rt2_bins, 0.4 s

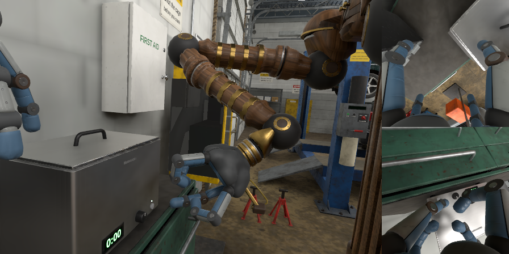R 426 145 53, 74 32 -59, 35 56 75, 15, tips 0 0 178, 35 0 132, 0 34 132, -34 0 132. L 596 452 235, 0 0 -100, 0 -100 0, 195, tips 0 110 179, 110 0 179, 0 -110 179, -110 0 179. Camera 265 602 288, 28 -95 -13, -95 -29 6

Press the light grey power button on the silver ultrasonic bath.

0 93 137 153 128 128 128 236 128 128 129 128 128 128 128 128 128 128 128 128 127 128 128 128 128 128 0 128 128 128 128 128 128 128 128 128 128 128 128
